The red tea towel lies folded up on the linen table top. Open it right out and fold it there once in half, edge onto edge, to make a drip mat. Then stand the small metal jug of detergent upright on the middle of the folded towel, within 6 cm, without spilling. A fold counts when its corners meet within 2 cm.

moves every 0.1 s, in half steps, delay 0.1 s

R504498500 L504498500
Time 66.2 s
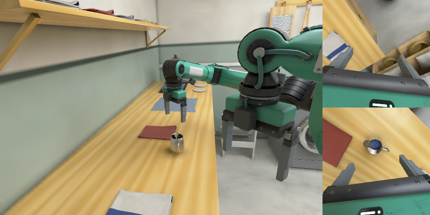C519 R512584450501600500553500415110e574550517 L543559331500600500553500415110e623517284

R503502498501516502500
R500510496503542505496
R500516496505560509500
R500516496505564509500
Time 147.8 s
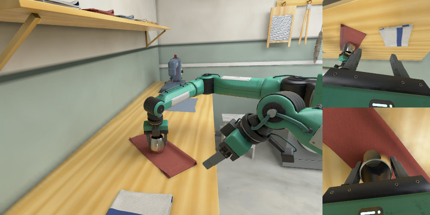C519 R490621456501598520600500498067e561559506 L531577360450577540438500421070e620562274

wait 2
R502498499500500500510
R502498499500500500505
R504496500
R504496500
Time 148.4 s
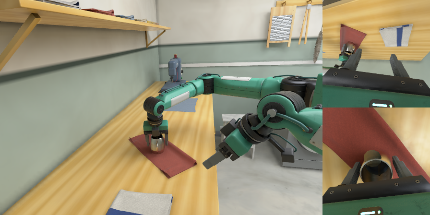C519 R490621456501598520600499498076e561559506 L531577360450577540438500421070e620562274

R503496501501500502522
R502496499
hold
hold
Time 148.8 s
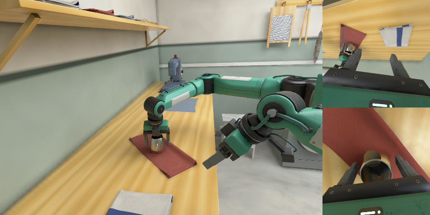C519 R490621456500598521600500498094e561559506 L531577360450577540438500421070e620562274

R502494499
R503470494
R505440488
R504424486
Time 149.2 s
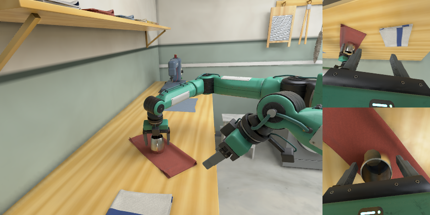C519 R490619456500598521600500498094e561559506 L531577360450577540439500421070e620562274

R505422488
R511422498
R516422512500500500504
R521422529
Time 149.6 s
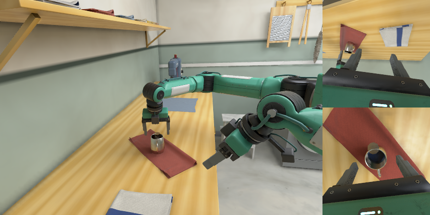C519 R491603454500598521600500498094e560556505 L531577360450577540438500421070e620562274

R528426544500500500503
R532428551
R533432550500500500504
R526446538
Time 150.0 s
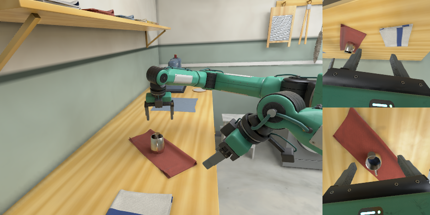C519 R496587462500598520600500498102e565555510 L531577361450577540438500421070e620562274

R517464525e511488507
R513474518e509480504
R512474516e510478506
R513474518e510478506 Le497502502
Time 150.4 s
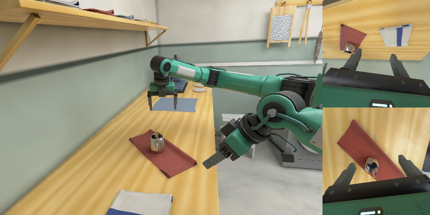C519 R500579469500598520600500498106e569552513 L531577360450577540439500421070e620562274

R512476516e509476504
R510484510
hold
hold
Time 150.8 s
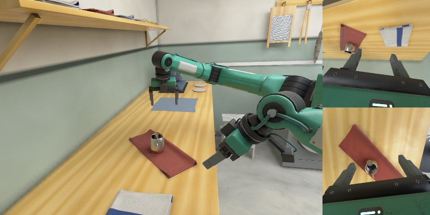C519 R501574472500598520600500498106e571549515 L531577360450577540438500421070e620562274

R502496499
hold
hold
hold
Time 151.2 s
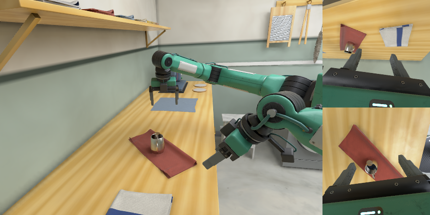C519 R501575472500598520600500498106e571549515 L531577360450577540438500421070e620562274

hold
hold
hold
hold
